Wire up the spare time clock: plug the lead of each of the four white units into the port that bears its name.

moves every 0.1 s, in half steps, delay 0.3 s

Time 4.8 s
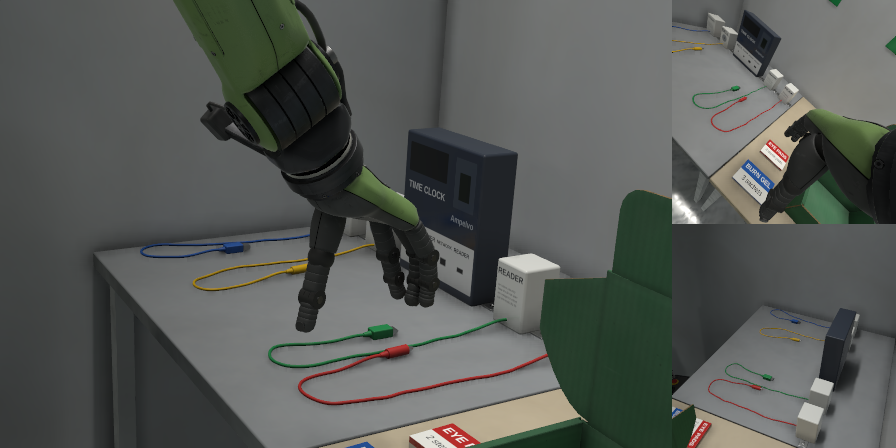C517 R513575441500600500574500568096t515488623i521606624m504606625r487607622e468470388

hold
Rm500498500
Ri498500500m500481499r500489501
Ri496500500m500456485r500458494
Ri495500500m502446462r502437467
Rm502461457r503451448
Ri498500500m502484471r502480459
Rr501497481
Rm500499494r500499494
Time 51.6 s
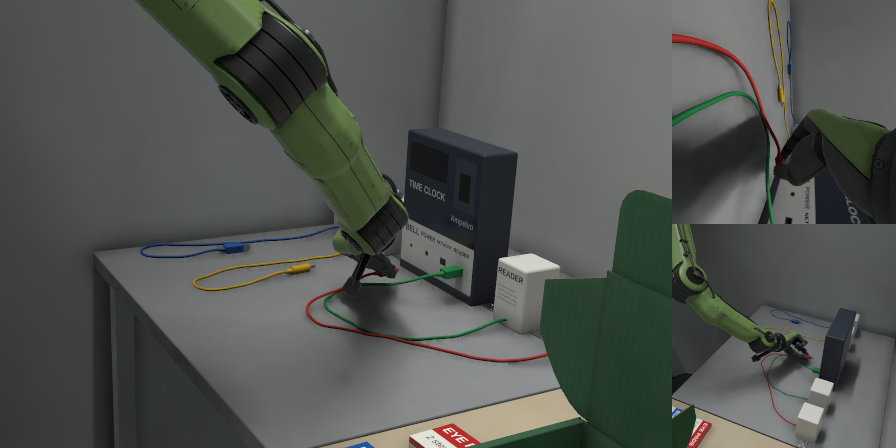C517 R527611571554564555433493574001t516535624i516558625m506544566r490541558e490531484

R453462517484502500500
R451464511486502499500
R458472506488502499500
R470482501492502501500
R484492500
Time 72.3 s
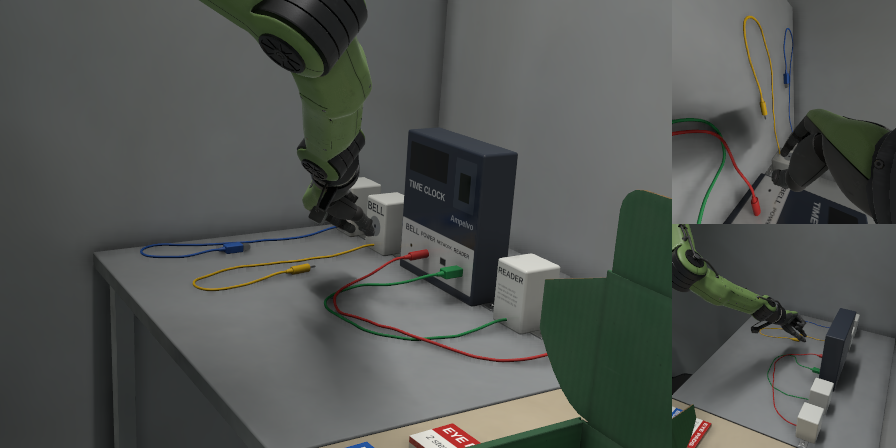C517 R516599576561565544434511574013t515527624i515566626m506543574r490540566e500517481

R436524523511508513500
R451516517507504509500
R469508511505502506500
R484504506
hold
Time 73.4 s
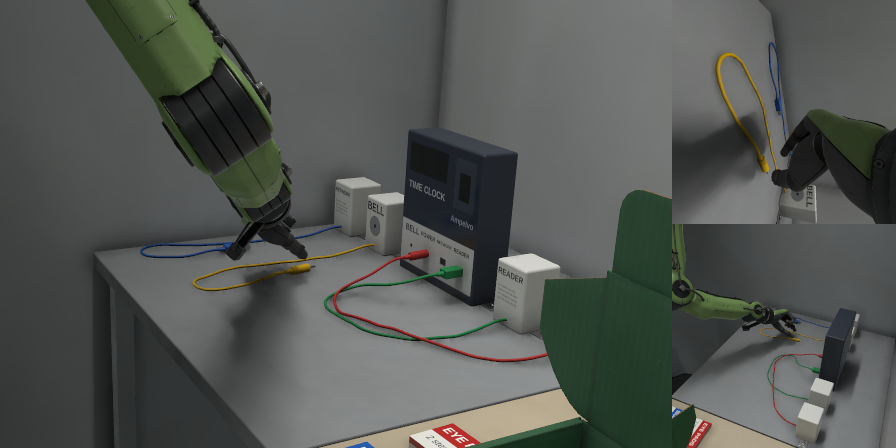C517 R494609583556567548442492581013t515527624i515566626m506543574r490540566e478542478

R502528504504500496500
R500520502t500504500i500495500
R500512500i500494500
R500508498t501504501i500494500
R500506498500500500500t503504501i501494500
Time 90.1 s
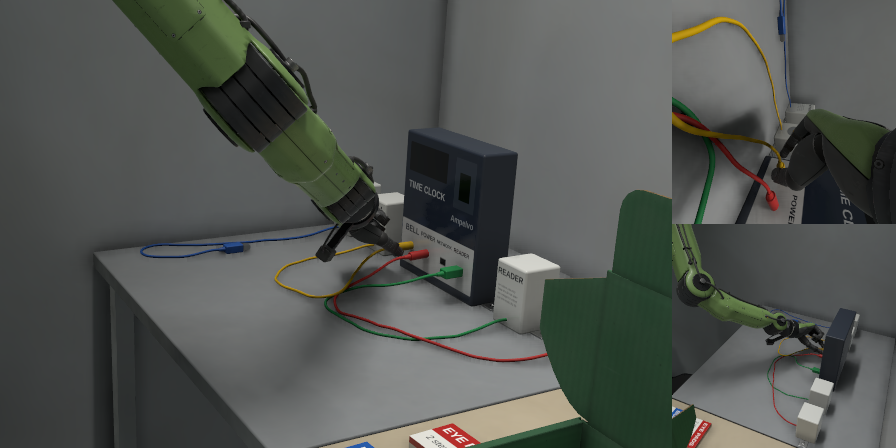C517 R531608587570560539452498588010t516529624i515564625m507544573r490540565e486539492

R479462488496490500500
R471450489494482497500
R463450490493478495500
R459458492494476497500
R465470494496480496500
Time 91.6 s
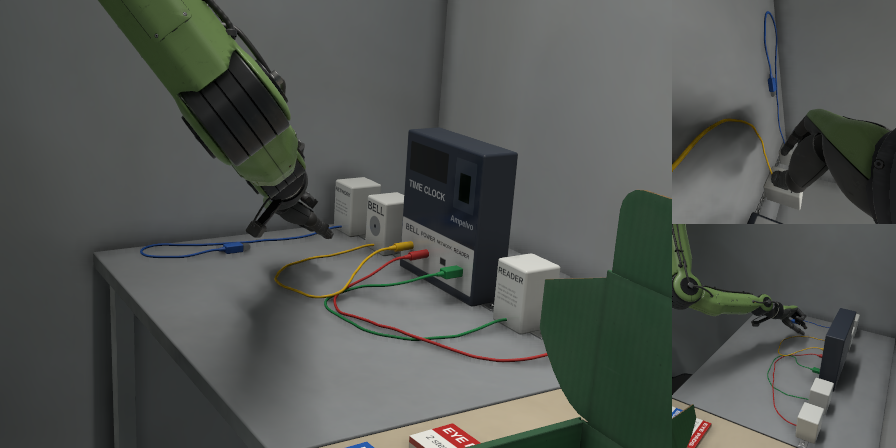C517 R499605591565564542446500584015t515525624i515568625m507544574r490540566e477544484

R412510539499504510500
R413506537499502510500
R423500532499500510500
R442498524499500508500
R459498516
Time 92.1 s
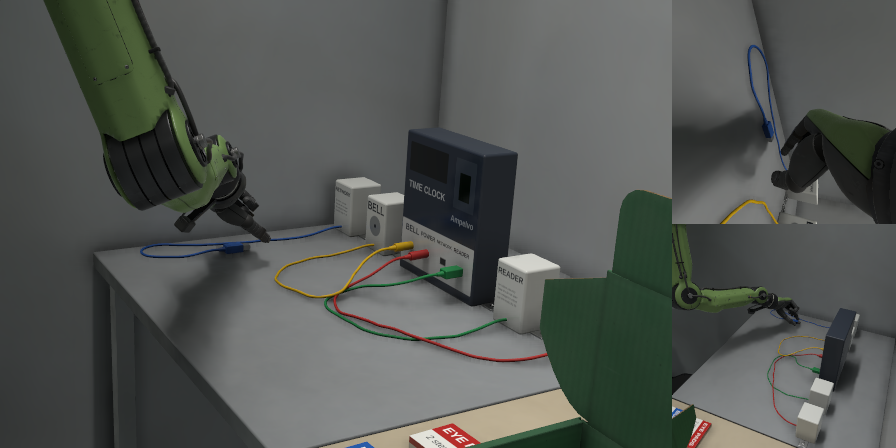C517 R475609602560570538450497587015t515525624i515568625m507544574r490540566e457557493

R479500508500500502500
R492500501
hold
hold
R504520504
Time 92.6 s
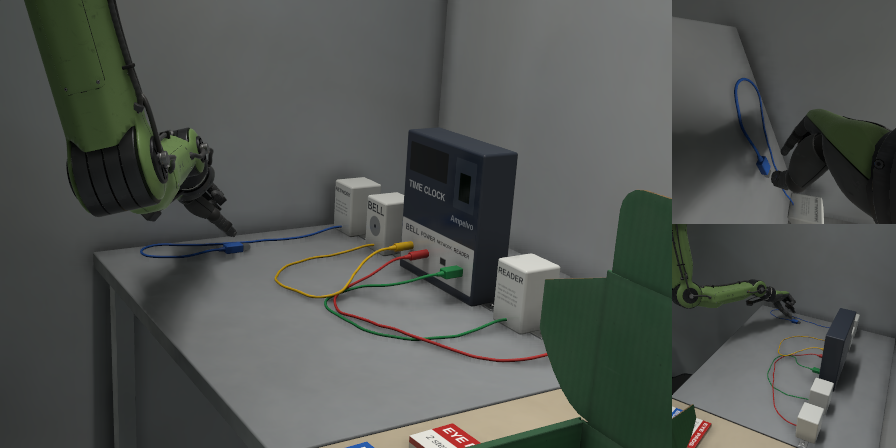C517 R466609606557573537450495587015t515525624i515568625m507544574r490540566e449560496

R509538507
R507542505500502502500
R502534502t500504500i500496500
R500520500t500505500i500495500
R500508500i500495500
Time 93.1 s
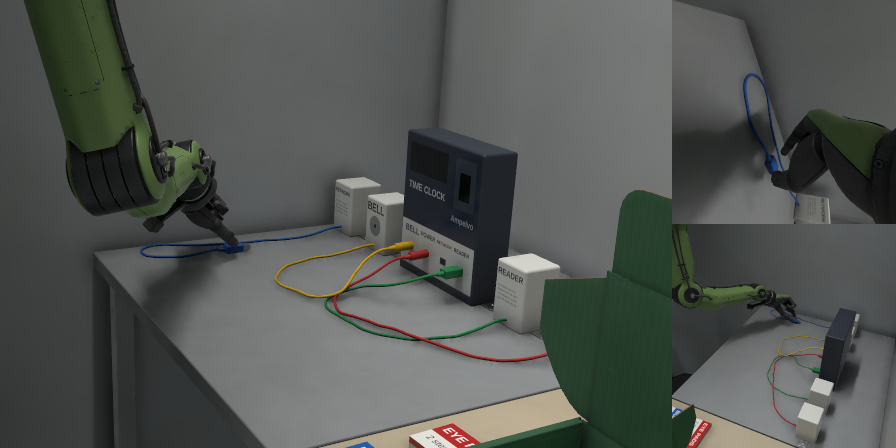C517 R467615607557573537451494587015t515525624i515568625m507544574r490540566e448561498

Rt501504500i500495500
R500506500t502504500i500495500
R500506500498500500500t502504500i500494500
Rt503500500
R500506498t503506499i501493498m500500499r500500499
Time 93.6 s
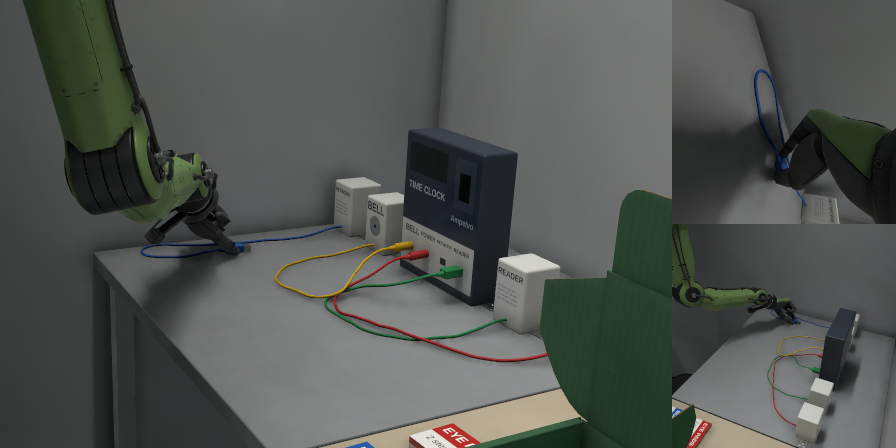C517 R467617607557573537451494587007t512530624i515561626m507544574r490540566e448561499

Rt503513496i502488495m500500497r500500497
Rt503518494i503483493
Rm500500497r500500497
R500502496t503517495i503483494m500500497r500500497
R502486496m500500497r500500497
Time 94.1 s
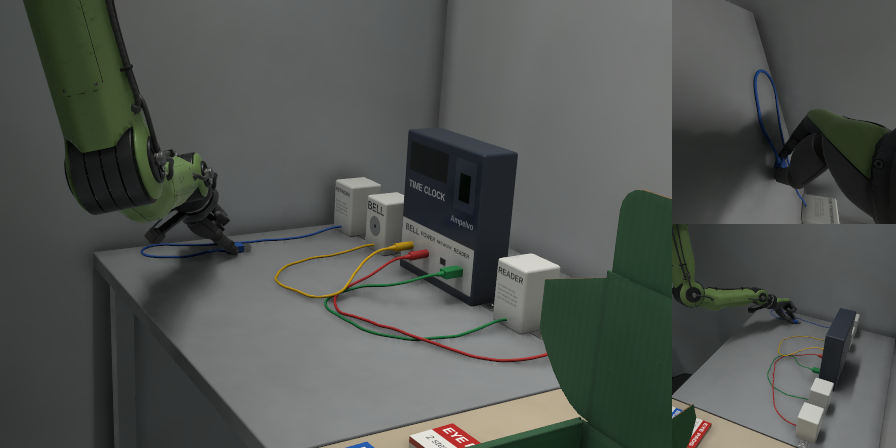C517 R467617607557573537451494587004t513532624i516559625m507544572r490540564e448561500

R509464491500502498500m500500497r500500497
R530450479502502498500t503512497i502488496m500500497r500501497
R551448465502504498500t502507498i501492497m500500497
R558446458502504498500m500500497r500501498
R552446460502502498500m500500497r500501499
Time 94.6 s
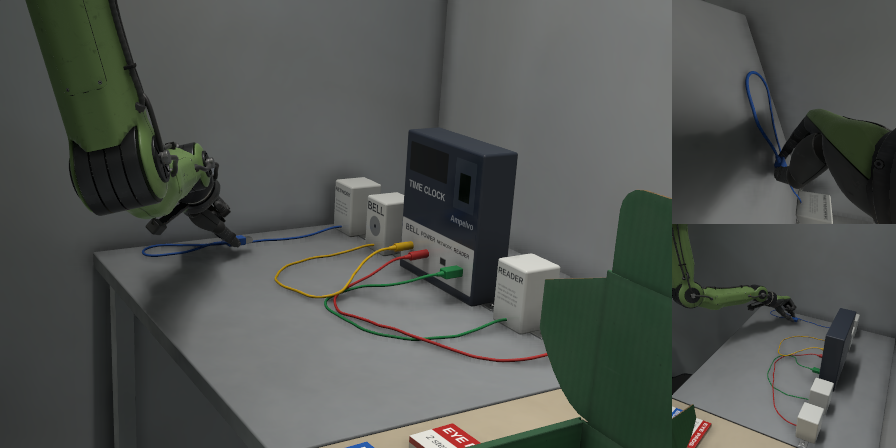C517 R469613606558573536451495587004t513532624i516559626m507544568r490541559e450560498

R537454468502500498500m500501498r500501499
R522466480i501493498
R511482491
hold
hold
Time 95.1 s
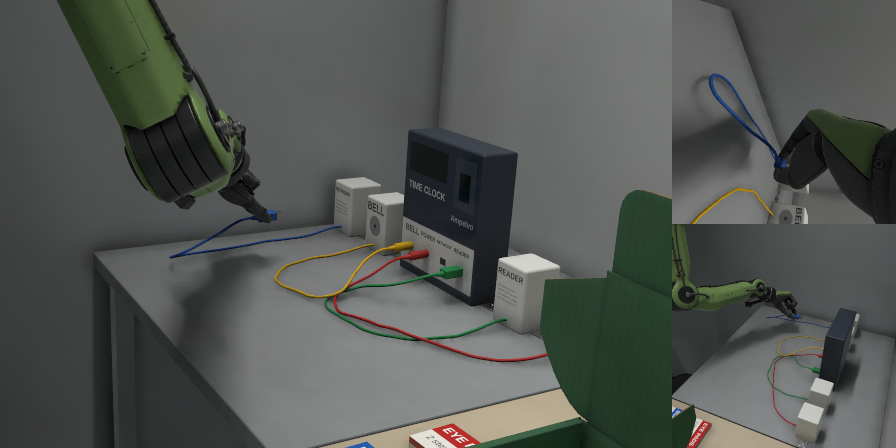C517 R481598595559571537453494588006t514531624i516558625m507545564r490542557e469550485

hold
hold
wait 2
B499500506
B498500519
R498500500 B497500531
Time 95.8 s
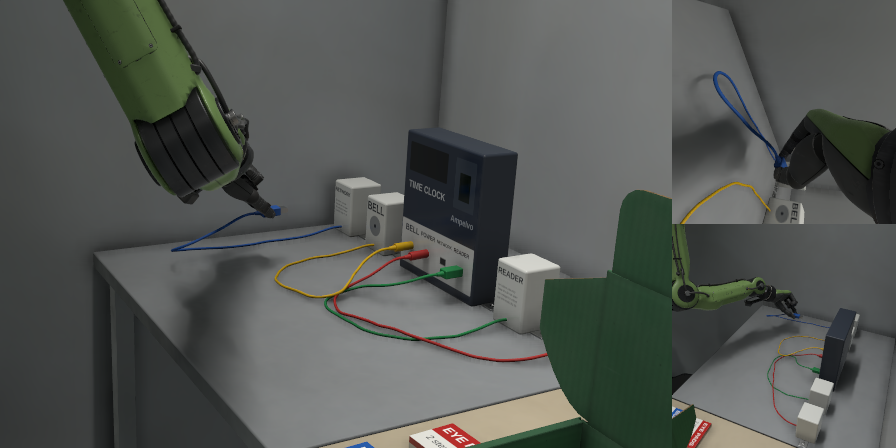C517 R482598595560571537453494588006t514531624i516559625m507545564r490542557e470550485

B497500532
B498500519
hold
hold
hold
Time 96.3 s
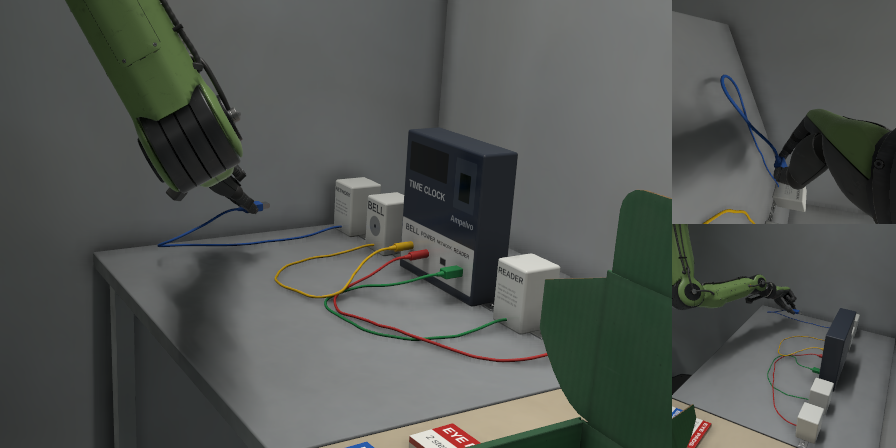C517 R473598601556571541446494584006t514531624i516559625m507545564r490542557e470550491

R500500500
Rt500508498
hold
hold
hold
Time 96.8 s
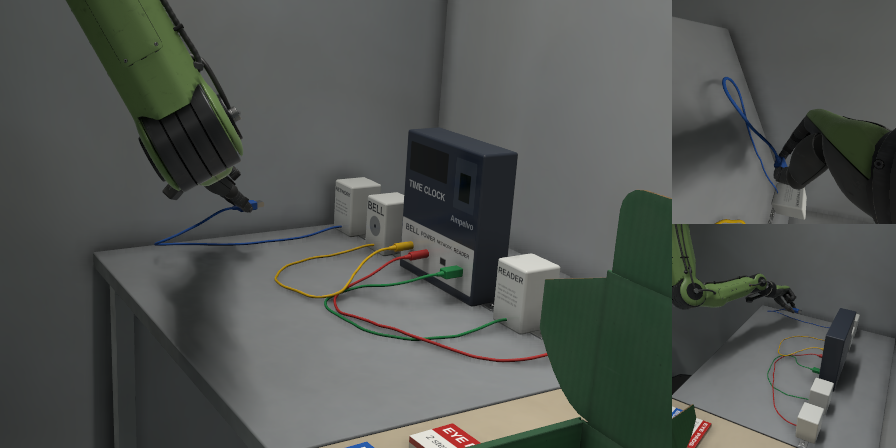C517 R473598601556571542446494584006t514531624i516559625m507545564r490542557e470550491

hold
hold
R515508490498502500500
R534516478496502500500
R555522464494504501500
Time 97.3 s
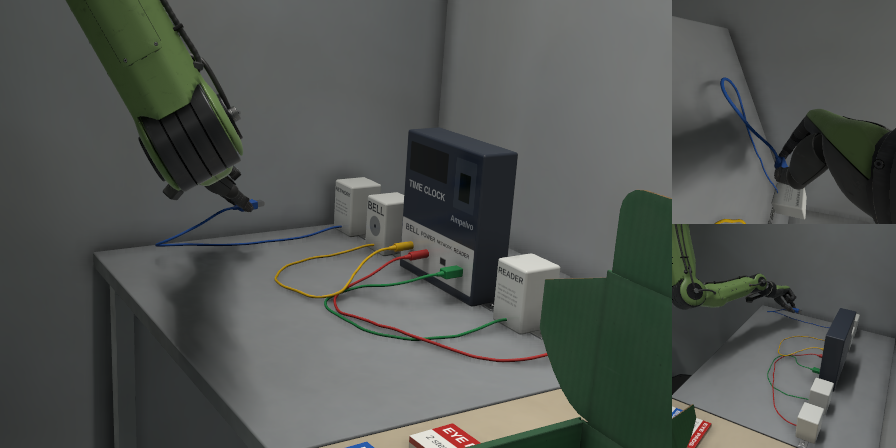C517 R473598601556571541446494584005t513531624i516559625m507545564r490542557e470550491

R568526457492506501500
R576524454490506501500
R580520454490506501500
R582516453490506499500
R584512453490506499500
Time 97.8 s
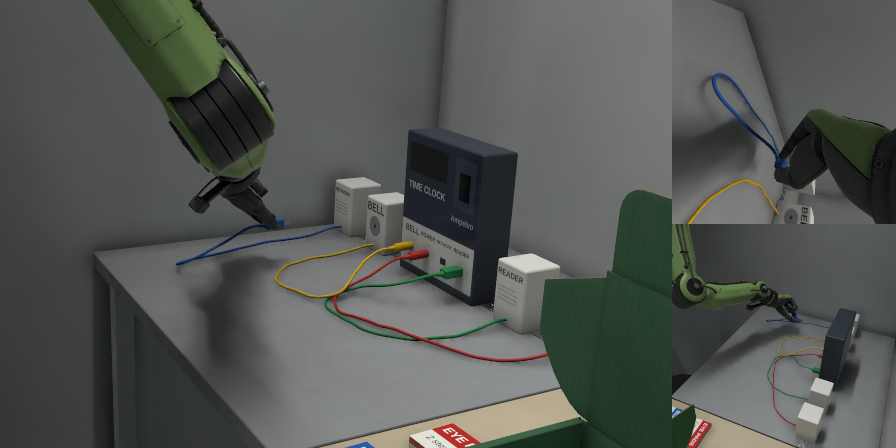C517 R486603593557574536449498586005t513531624i516559626m507545564r490542557e478543488

R586504453490506501500
R586498455490506501500
R586492459490506501500
R589486463490506501500
R587482467490504501500
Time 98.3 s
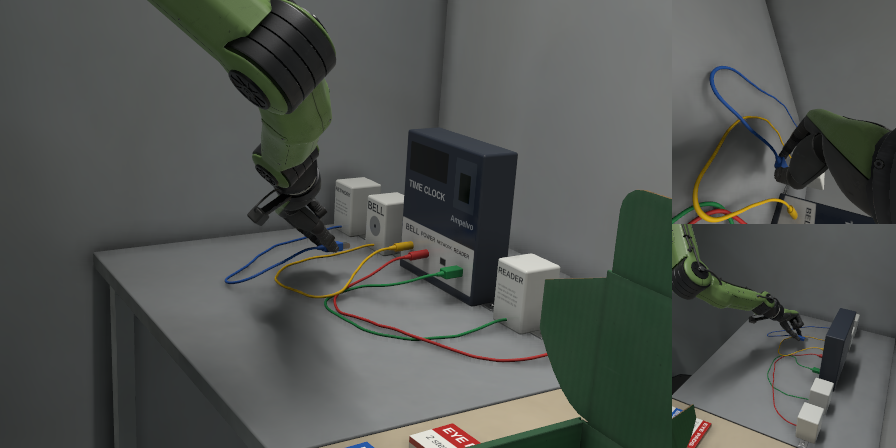C517 R511606578559577525454507589005t513531624i516559626m507545564r490542557e495524486

R580482472492502503500
R558494478499498506500
R534506482505492508500
R518514482507490507500
R512516483509492505500
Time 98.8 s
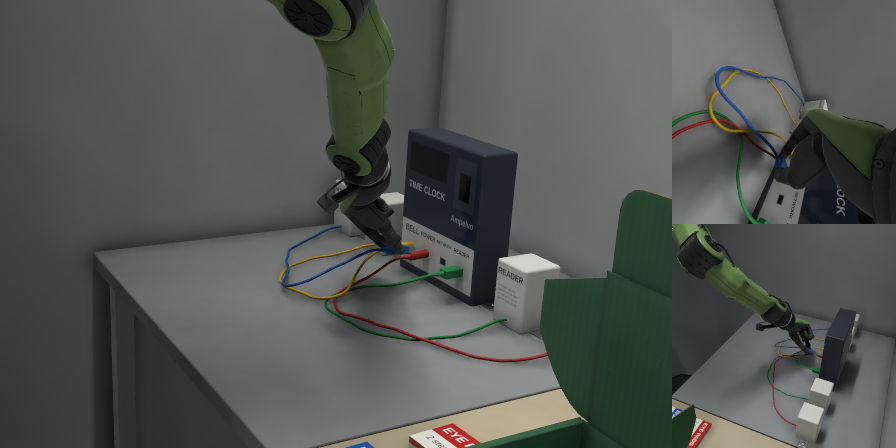C517 R532603570556580519455511589005t513531624i516559626m507545564r490542557e504508491

R513514489511494505500
R516512494512494503500
R516508500510498499500
R515506505508502497500
R509502505
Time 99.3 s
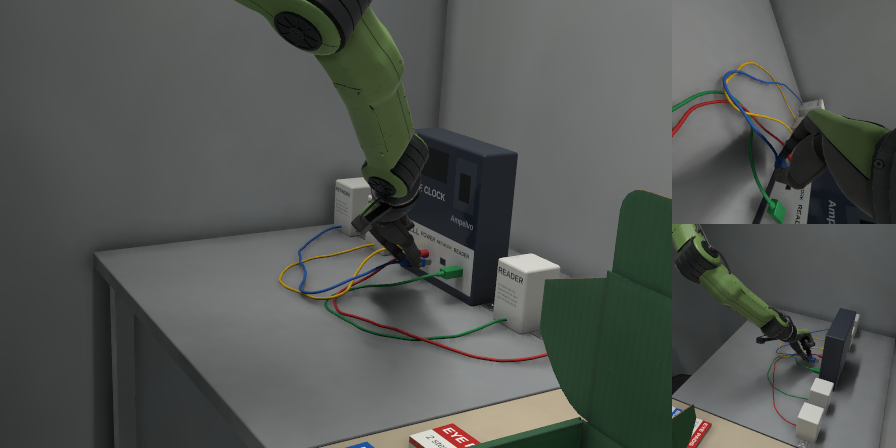C517 R536606567550582528449502586005t513531624i516559626m507545564r490542557e502513489

hold
hold
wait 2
R502500500504494498500
R504498500506490497500
R504500500504494498500
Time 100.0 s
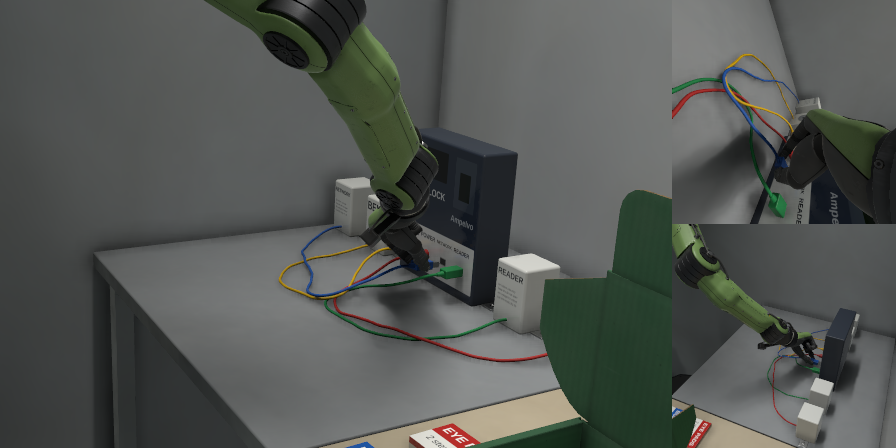C517 R539607567551580532449498586005t513531624i516559626m507545564r490542557e500517489

R504500500
R502500502502500500500
R500500502
hold
hold
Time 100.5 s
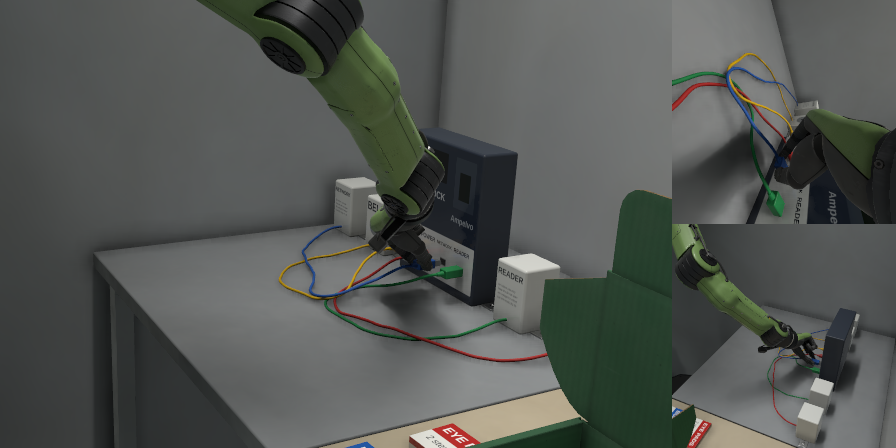C517 R540607568551578537445497584005t513531624i516559626m507545564r490542557e499518490

R502500502502502500500
R506502503504502500500
R506502503
R506500503502502500500t502508498
R506500503502502498500
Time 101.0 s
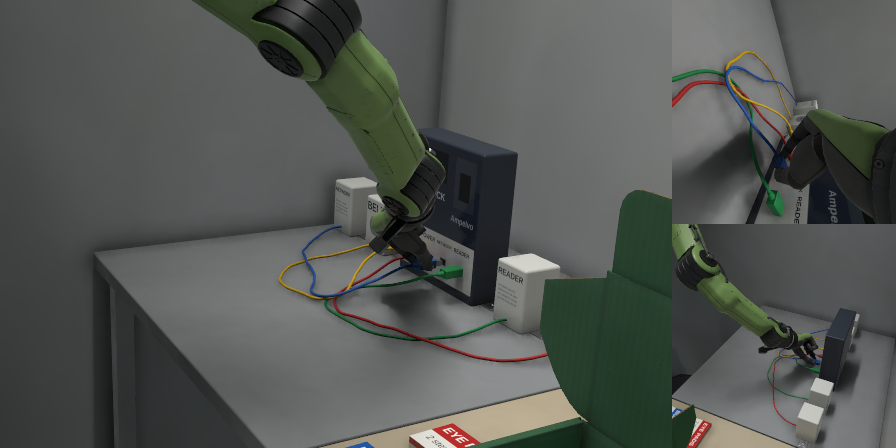C517 R541608568552577538446495584005t513531624i516559626m507545564r490542557e498520490

R507502505504502498500
hold
R504500502t501509498i501491497
Rt501511497i502489496
Rt501512497i502488496m500500499r500501499
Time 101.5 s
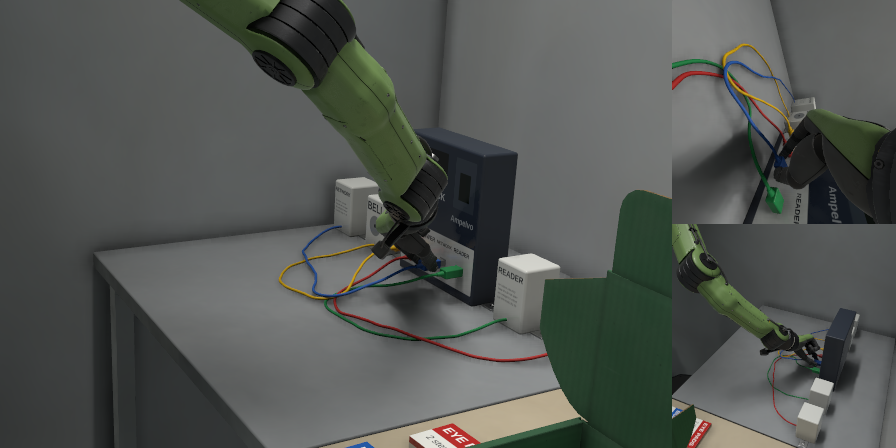C517 R542608569553575539447493585005t514531624i516559625m507545564r490542557e497522491

Rt502517495i503484494
R504500504500502498500t503528489i505474488m500499501r500500501
R509500507502502498500t505537482i507465480m500500501r500499501
R511498507502502498500t505537482
R511498505502502498500m500500499r500500499
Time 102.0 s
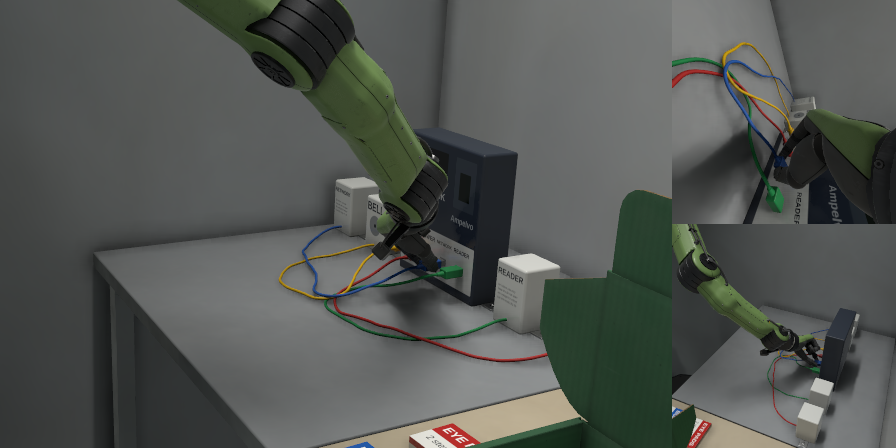C517 R542608569554575539448494585004t514532624i516558625m507545563r490543556e497522491

R513500505502502498500i507464479
R515500507502502498500t504536482
R515500509502502498500
R515500507502502496500
R517500506
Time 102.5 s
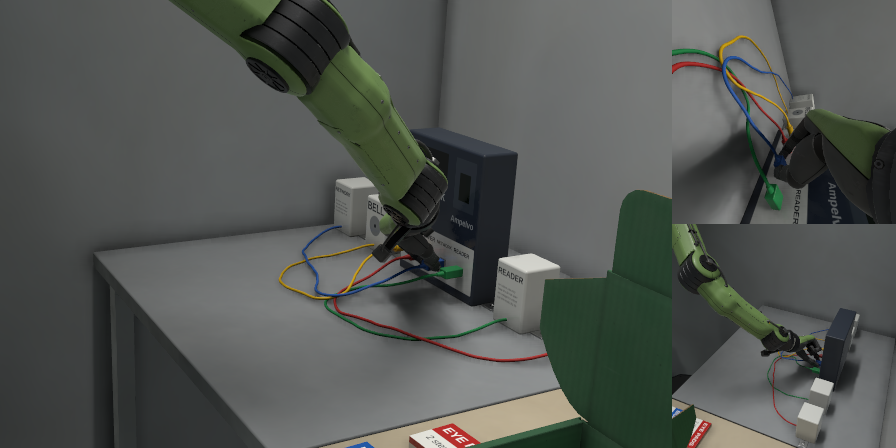C517 R544608570555574539449492586003t514533624i517558625m507545563r490543556e496524492

R519500506502502498500t505536482
R519500506500502498500
hold
hold
R512502503498500500500
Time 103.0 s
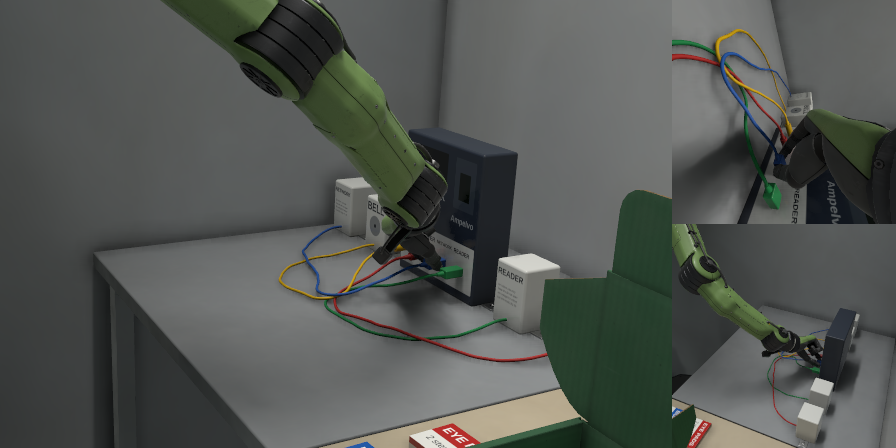C517 R545608571556572540450491586003t516534623i517558625m507545563r490543556e495525493

R508500499498498500500
R504500498496496502500
R500500496t503528488i504471486
R498500496498498500500t501510497i501490496
Rt501499500i500501500
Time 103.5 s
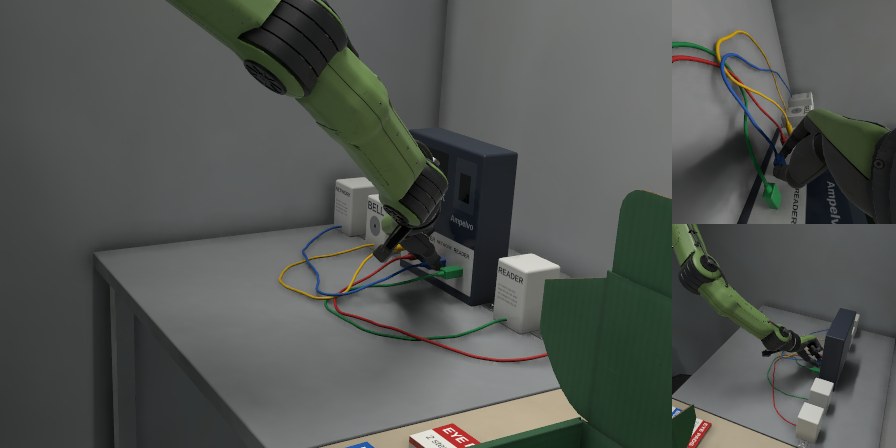C517 R544608570555573539449493586003t515534624i517559625m507545563r490543556e496524492

Rt501498500i500501500
R500500498t501497500i500502500
Rt501496500i500503500
Rt500497500i500502499
hold
